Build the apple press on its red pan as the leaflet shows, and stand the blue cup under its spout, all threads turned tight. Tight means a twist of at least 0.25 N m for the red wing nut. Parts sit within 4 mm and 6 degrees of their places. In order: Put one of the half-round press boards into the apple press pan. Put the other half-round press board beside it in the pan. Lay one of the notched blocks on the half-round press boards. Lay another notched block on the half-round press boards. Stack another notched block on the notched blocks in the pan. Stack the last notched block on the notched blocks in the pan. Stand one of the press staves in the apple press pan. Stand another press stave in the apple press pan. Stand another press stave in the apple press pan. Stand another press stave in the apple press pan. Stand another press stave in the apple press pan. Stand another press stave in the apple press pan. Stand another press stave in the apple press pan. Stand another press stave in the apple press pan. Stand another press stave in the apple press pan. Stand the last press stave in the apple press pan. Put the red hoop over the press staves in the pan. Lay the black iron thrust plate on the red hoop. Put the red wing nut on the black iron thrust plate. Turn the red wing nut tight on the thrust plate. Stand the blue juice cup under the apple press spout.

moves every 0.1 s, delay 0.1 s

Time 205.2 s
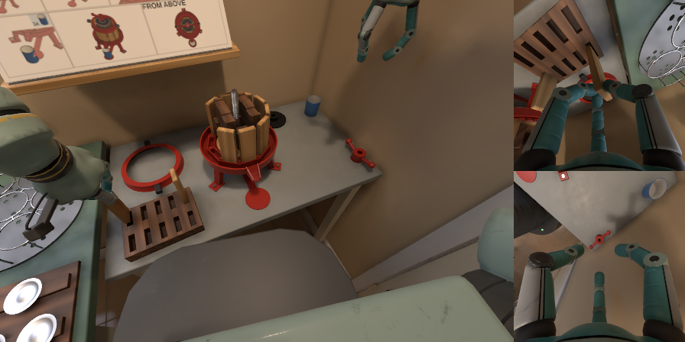C551 R564549378500600500577500564053t500466646i530517646m470517647e592505314 L420588310482594529411497455006t500515645i505493643m494493643e367525264 E489551

L532473546500513499500e528480534
L542475556500517499500
L549475559500516498500t500479488i482515485m518514485
L553474558501513499500i483514486m517514486
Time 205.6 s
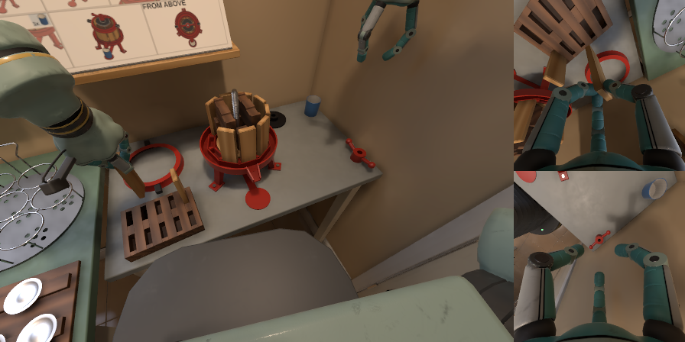C551 R564549378500600500577500564053t500466646i530517646m470517647e592505314 L432580327488594531405497470006t500515646i505493643m495493643e377518276 E489551

L555472555501508498500t500480489m516513487
L557473553501506499500t500481489i484513487
L559478552501507498500t500481490m515513488
L559486551501510499500i485513488
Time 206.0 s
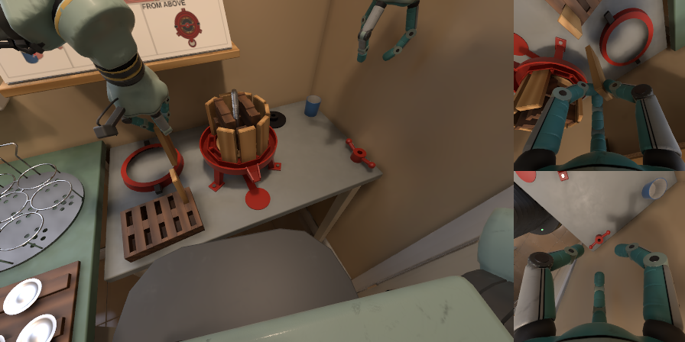C551 R564549378500600500577500564053t500466646i530517646m470517647e592505314 L453571348492594532402499480006t500515646i505493643m495493643e395514291 E489551

L551498546501511498500
L539507538501510499500t500482490
L522509523501507499500m514512489
Li486512489
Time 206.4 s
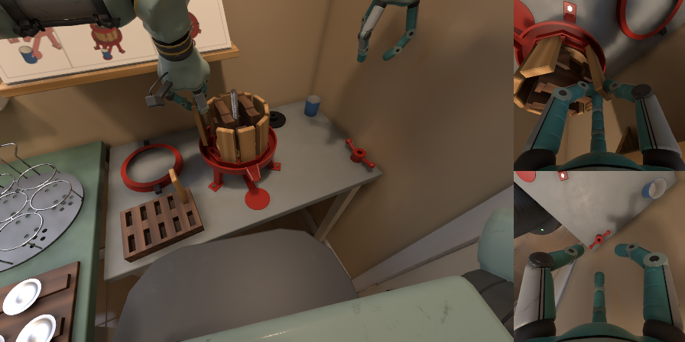C551 R564549377499600500577500564053t500466646i530517646m470517647e592505314 L466573360497594533400500491006t500515646i505493643m495493643e409516301 E489551

L501501502
L499499499
hold
hold
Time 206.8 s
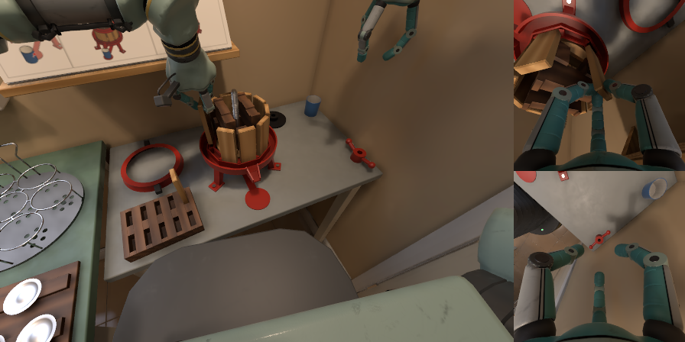C551 R564549377500600500577500564053t500466646i530517646m470517647e592505314 L466573361497594534400500492006t500515646i506493643m495493643e410517302 E489551

hold
hold
L498498498
hold
L498498499
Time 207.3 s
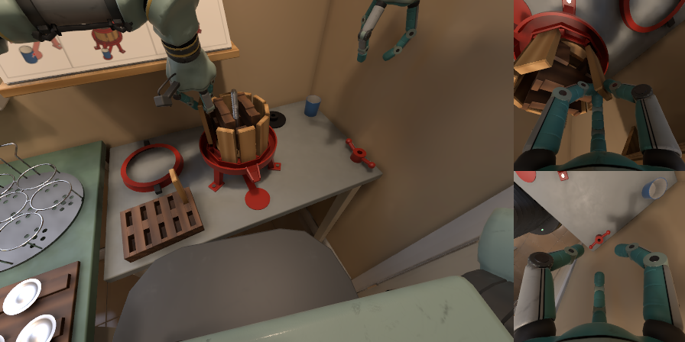C551 R564549377499600500577500564053t500466646i530517646m470517647e592505314 L466573361497594534400500491006t500515646i506493643m495493643e409517301 E489551

hold
hold
hold
L499502497502499500500
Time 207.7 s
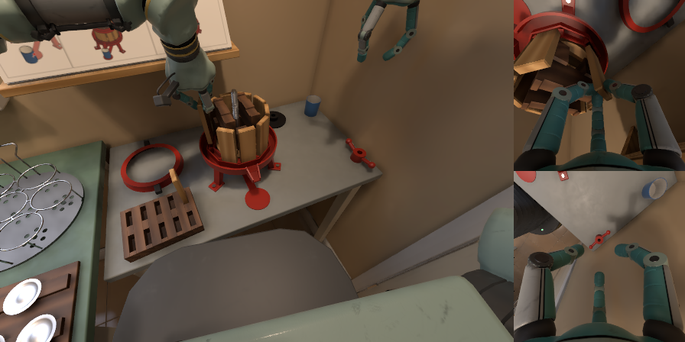C551 R564549377499600500577500564053t500466646i530517646m470517647e592505314 L466573361497594534400500491006t500515646i506493643m495493643e409517301 E489551

L499505496503498501500
L499510496e500504502
L499513498501499500500e501506503
L499516498499500500500
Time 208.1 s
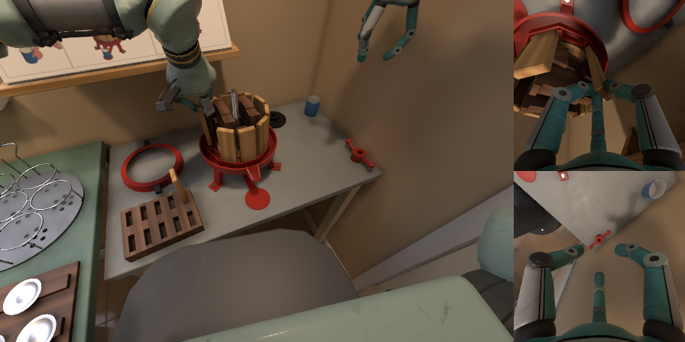C551 R564549377499600500577500564053t500466646i530517646m470517647e592505314 L466576361496593536401499490006t500515646i506493643m495493643e409517302 E489551

L499516499
L499511498
hold
hold
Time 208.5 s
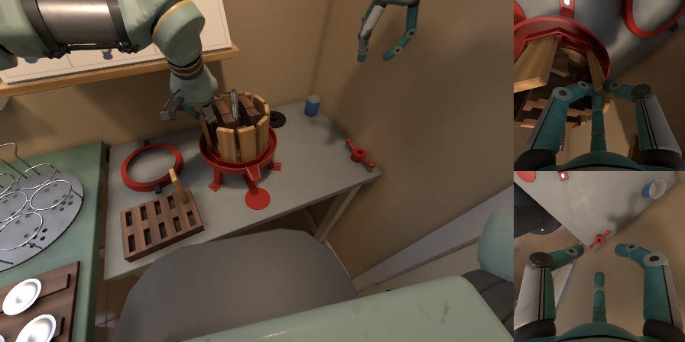C551 R564549377499600500577500564053t500466646i530517646m470517647e592505314 L466580360496594535401500490006t500515646i505493643m495493643e409519302 E489551

hold
L499500499
hold
Lt500491496i492506495m507506495
Lt500499500i499500500m501500500
Lt500502500i501499500m499499500
Lt500503500i502499500m498499500
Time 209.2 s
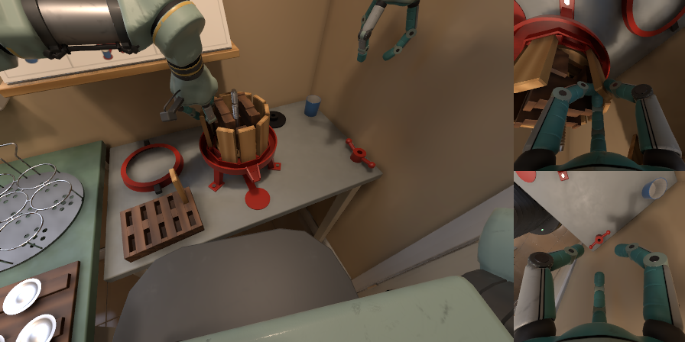C551 R564549378499600500577500564053t500466646i530517646m470517647e592505314 L466580360496594535401499490010t500518647i507492644m493492644e409519302 E489551

Lt500503500i503499500m497499500
Lt500505500i507498501m494498501
Li509498502m492498502
Lt500502500i509498502m492498502
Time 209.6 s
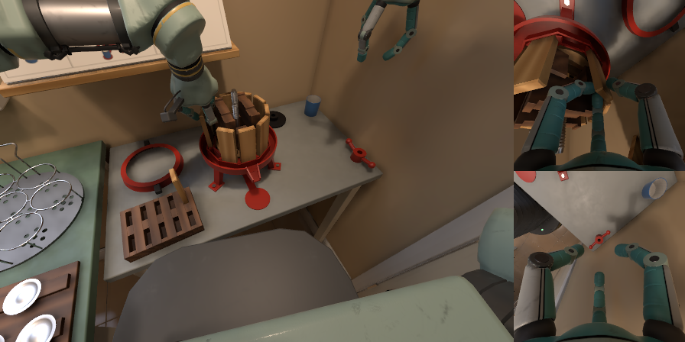C551 R564549378499600500577500564053t500466646i530517646m470517647e592505314 L466580360496594535401499490020t500522646i513490645m488490644e409520302 E489551

Lm493499502
Li504499501
L500495498
L502489497
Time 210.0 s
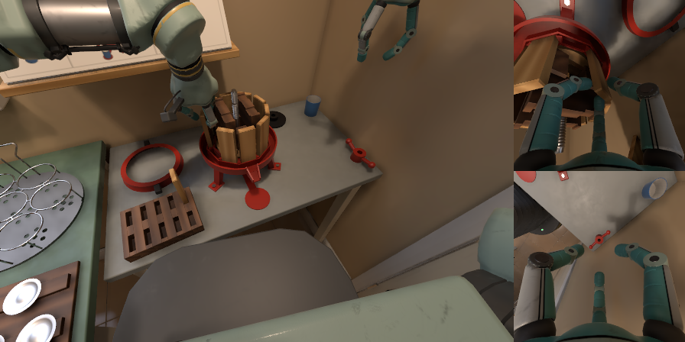C551 R564549377499600500577500564053t500466646i530517646m470517647e592505314 L466580360496594535401499490028t500522647i518489646m481489646e409520302 E489551

L504483495
L505480495
L504483495
L502488497
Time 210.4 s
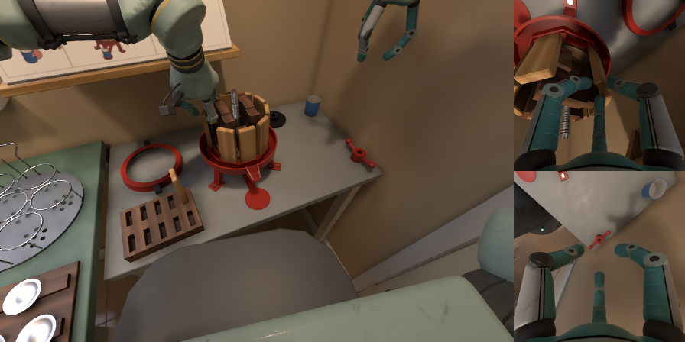C551 R564549377499600500577500564053t500466646i530517646m470517647e592505314 L468574359496594535401499490028t500522647i519489646m481489646e410516302 E489551

hold
hold
hold
hold
L497494491499512504500t500497500i498502500m502501500
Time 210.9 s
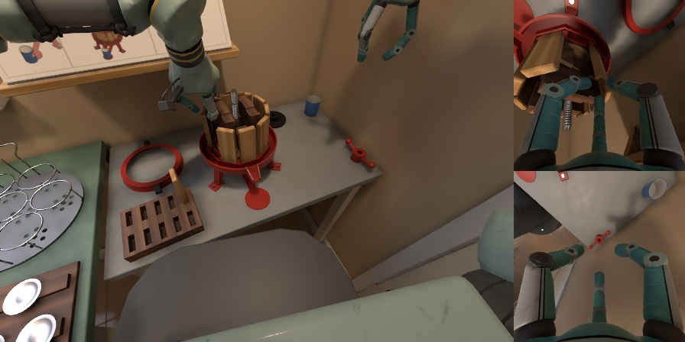C551 R564549378499600500577500564053t500466646i530517646m470517647e592505314 L468574359496594535401500490028t500522647i519489646m481489646e410515301 E489551

L494490484498524508500t500493498i493504497m508504497
L490488478498535512500t500497500i498501500m502501500
L488490477497539513500t500493497i492505496m508505496
L487494478497542514500t500486494i484510491m516510491
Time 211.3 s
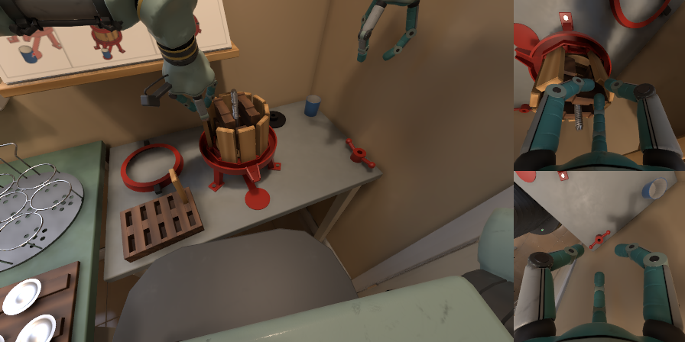C551 R564549377499600500577500564053t500466646i530517646m470517647e592505314 L465570353497594534405487528013t500515645i513493644m488493644e407512298 E489551

L487497480497543515500t500502501i502499502m498499502
L487500481497543515500
L487501481497543515500
L487503481496543514500
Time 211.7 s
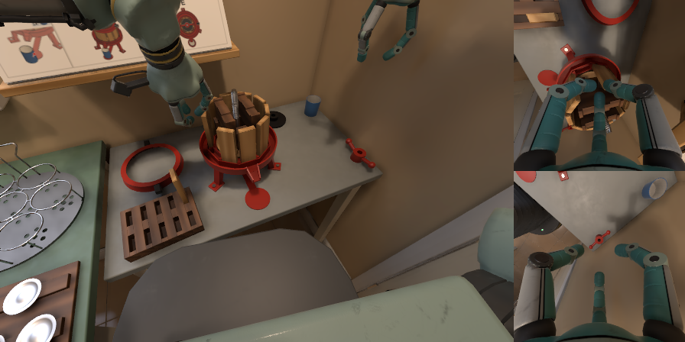C551 R564549378499600500577500564053t500466646i530517646m470517647e592505314 L461571347497595532429475566019t500518646i515492646m485492646e402509293 E489551

L486504481497543514500
L486507482497543515500
L485508482497543515500
L485509482497543515500
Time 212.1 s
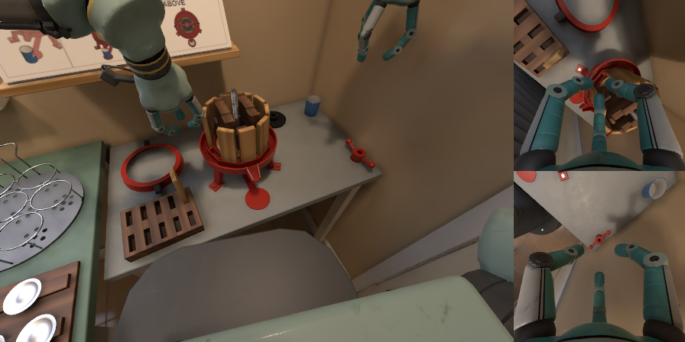C551 R564549378499600500577500564053t500466646i530517646m470517647e592505314 L457573342496595531474470592021t500519646i516491647m484491647e398507290 E489551

L484510482497543515500
L484511482497543515500
L484513482497543515500
L483514482497543516500e491497491
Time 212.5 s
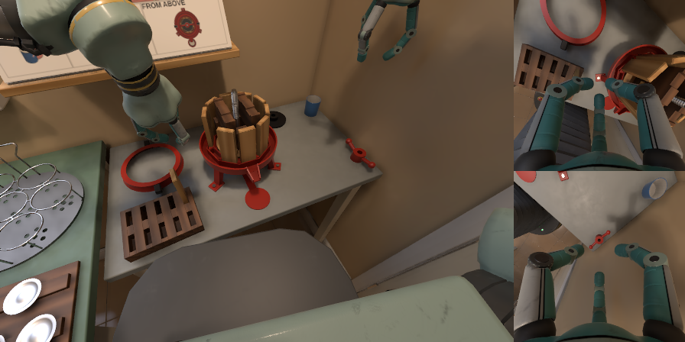C551 R564549378499600500577500564053t500466646i530517646m470517647e592505314 L451578335494595530532474591021t500519646i516491647m484491647e394507286 E489551

L484516481497543516500e493497492
L486520481496543516500e495498494
L489524480496542516500
L493527481496539514500
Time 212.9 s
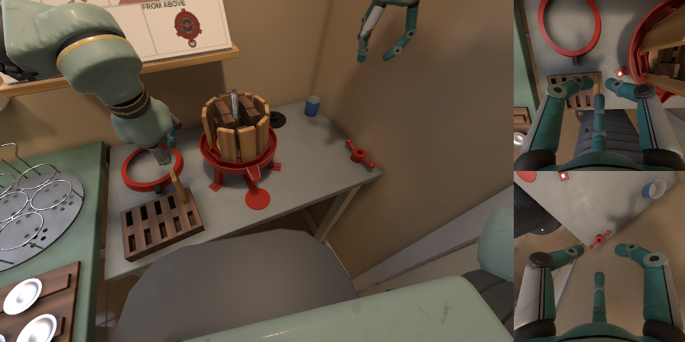C551 R564549378499600500577500564053t500466646i530517646m470517647e592505314 L447584330491595529571485569021t500519646i516491647m484491647e392506284 E489551

L497527483497534512500
L500520488497522508500
hold
L500503497499503501500
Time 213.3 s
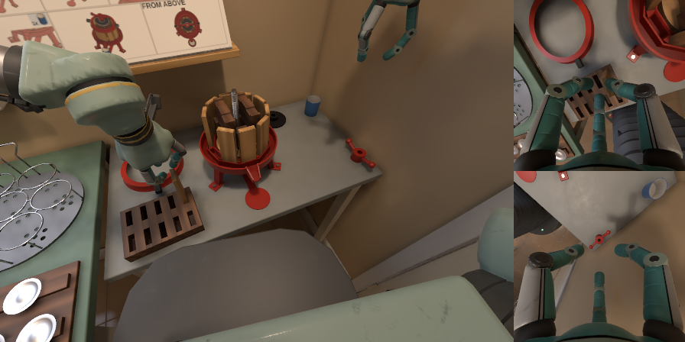C551 R564549378500600500577500564053t500466646i530517646m470517647e592505314 L447591326489595529590497544021t500519646i516491647m484491647e393507285 E489551

hold
L499499499
hold
Lt500510500i494503500m506503500
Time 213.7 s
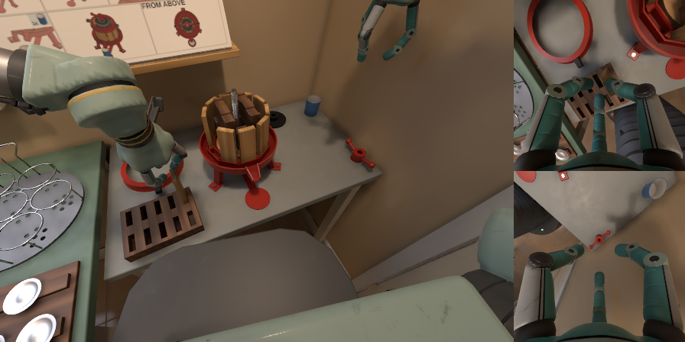C551 R564549378500600500577500564053t500466646i530517646m470517647e592505314 L447591326490595529590497544021t500519646i516491647m484491647e393507285 E489551

hold
hold
hold
Li499501500
